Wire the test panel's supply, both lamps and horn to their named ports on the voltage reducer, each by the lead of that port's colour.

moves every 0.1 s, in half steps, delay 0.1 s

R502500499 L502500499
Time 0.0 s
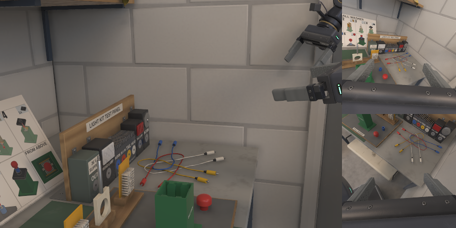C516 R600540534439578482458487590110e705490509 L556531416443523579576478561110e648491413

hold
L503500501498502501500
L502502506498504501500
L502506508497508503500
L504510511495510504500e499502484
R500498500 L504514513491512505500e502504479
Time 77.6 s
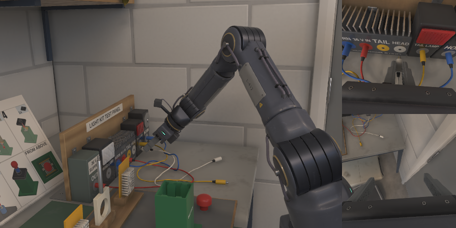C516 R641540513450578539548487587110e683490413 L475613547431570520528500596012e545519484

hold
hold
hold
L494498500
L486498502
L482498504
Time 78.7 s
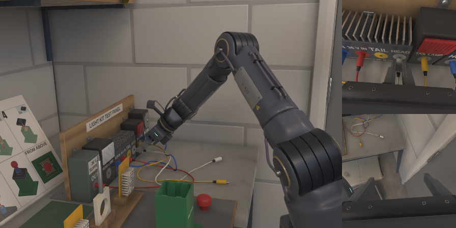C516 R641540513450578539548487587110e683490413 L470614549431570520528500596012e541523485

L477498505501502502500
L473498507
L478498505
L480498504
L488496502
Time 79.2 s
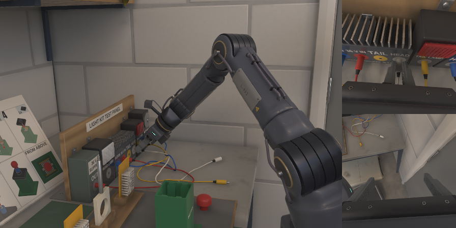C516 R642540512450578539548487587110e683490413 L468614550432571520529500596012e539524485

L496496499
L499496498
L501496497
L501496497
hold
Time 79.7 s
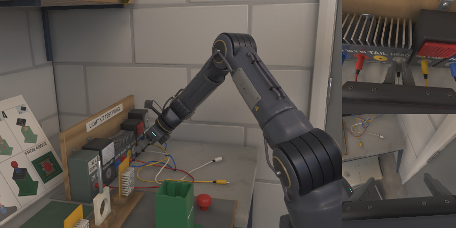C516 R641540513450578539548487587110e683490413 L468614549432570521529500596012e540523485

hold
L501496497501500502514
hold
hold
hold
hold
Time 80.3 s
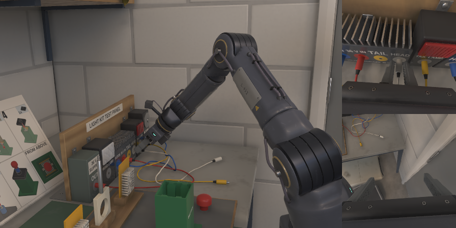C516 R641540513450578539548487587110e683490413 L468614549431569521529500596026e541523485

hold
L510490497
L523474495
L544460499
L566454508
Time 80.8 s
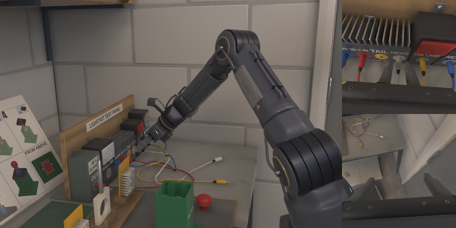C516 R641540513450578539548487587110e683490413 L471610549431569521529500596026e542521484

L571460517500504500500
L564472524501512504500
L545484523503520510500
L535488523504528513500
L529490520506532511500
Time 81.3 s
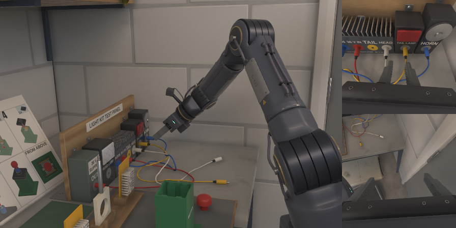C516 R641540513450578539548487587110e683490413 L486603554431566529539500592026e550515481

L529494520504536505500
L531496517500538500500
L530498516497538497500
L529498512497538497500
L528498510499538496500
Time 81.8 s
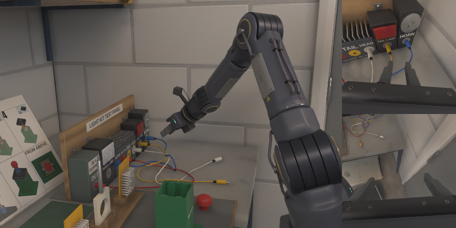C516 R641540513450578539548487587110e683490413 L493602559442564551566500575026e554512479

L532500507497538497500
L530502503497538497500
L530502501497538497500
L527498500497538497500
L531500498495540497500
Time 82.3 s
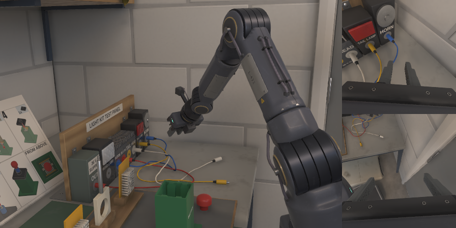C516 R641540513450578539548487587110e683490413 L501603561464567565587500549026e545509472

L528500495496540499500
L527500493496538499500
L527500491495538497500
L528502489495540497500
L525502486496540499500
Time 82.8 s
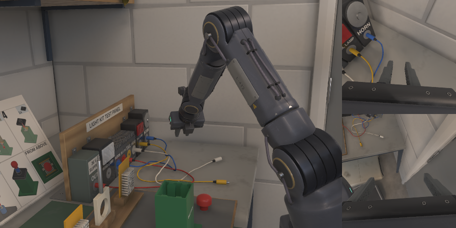C516 R641540513450578539548487587110e683490413 L508604560488571570599500516026e532509464

L524502484496538499500
L524502484494538500500
L524504484494538500500
L524506482494538500500
L523506480494538502500
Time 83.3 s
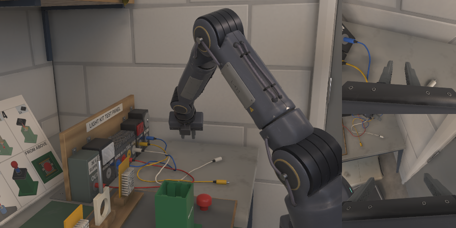C516 R641540513450578539548487587110e683490413 L514605556512574566598500482026e526510461

L522504478496538501500e482510497
L520504479496538501500e483512499
L520504477494538502500e486512502
L522506476494538502500e494510508
L521506474495538504500e502508514
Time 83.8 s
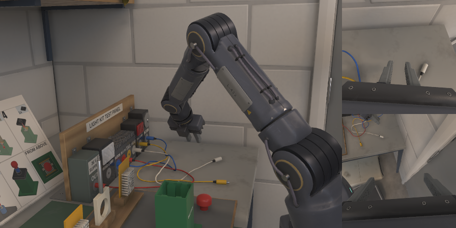C516 R641540513450578539548487587110e683490413 L519607551531577555587500451026e523513460

L521506474495540504500e505506515
L523504474497538503500e505506515
L522504472497538503500e507506517
L526506469497538503500e510504518
L526506469497538503500e514502519
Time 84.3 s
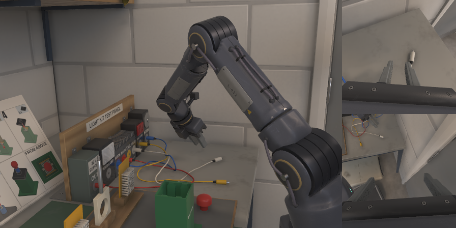C516 R641540513450578539548487587110e683490413 L524609544545580539565500424026e524514464

L523508467497534503500e511502515
L519506475499524503500e507502508
L510502486500512500500
L504498494
hold
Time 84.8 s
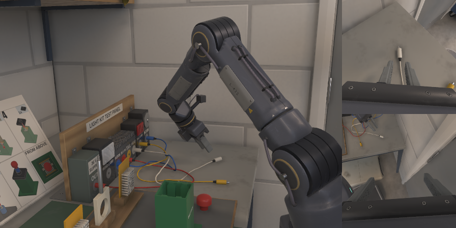C516 R641540513450578539548487587110e683490413 L529610539551581528548500412026e526514466

hold
hold
L514508504500494500500
L526518510501490497500
L537530518504484494500
L538538519506480492500
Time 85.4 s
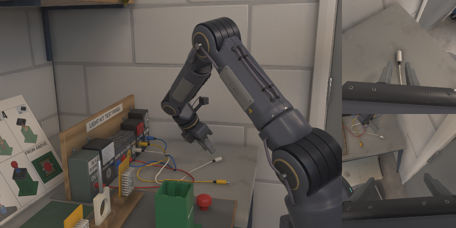C516 R641540513450578539548487587110e683490413 L532613540551581531552500414026e526515467

L530538516504484494500
L520532510
L512522505502498499500
L509516503
L504510501
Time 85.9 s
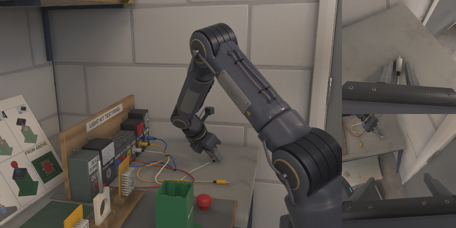C516 R641540513450578539548487587110e683490413 L538621543551578537559500419026e525518470

hold
hold
L501498497500500500474
hold
hold
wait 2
